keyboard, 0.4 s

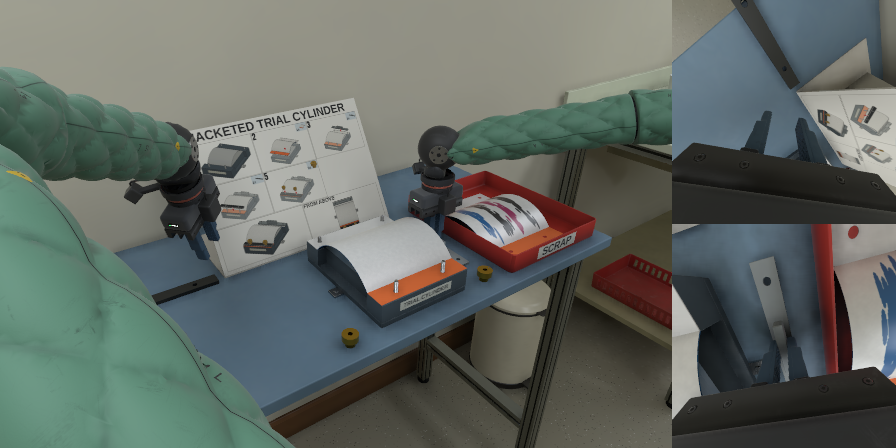R 201 579 962, 0 100 -1, 85 0 53, 11. L -239 474 779, 9 95 28, 24 -30 92, 35. Base. Camera 597, -1 49 87, 100 2 0

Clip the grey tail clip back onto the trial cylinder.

R> a1 x11 L> a66 f21 w5 k12 q32 l1
